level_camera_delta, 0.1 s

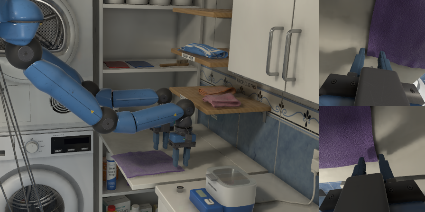R 106 645 1606, -3 100 -1, 94 3 35, 33. L 27 645 1796, -3 100 -1, -89 -3 -45, 34. Base. Camera 677, 1 25 97, 100 -3 0

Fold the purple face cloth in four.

R499507500500500500500 L500507498 B500500500
